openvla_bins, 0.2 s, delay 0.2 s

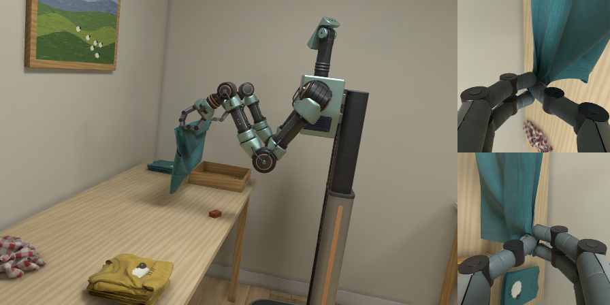R -92 -173 2151, -77 62 -12, -62 -78 -10, 0, tips 0 -6 143, 12 6 145, -12 7 145. L -185 -113 1782, -76 57 30, 60 80 -2, 0, tips 0 6 142, 12 -6 144, -12 -6 145. Base. Camera 646, 12 -97 -19

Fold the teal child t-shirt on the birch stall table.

128 128 128 128 128 128 0 128 128 128 128 128 128 128 128 128 128 128 128 128 128 128 0 128 127 128 128 128 128 128 128 128 126 154 123
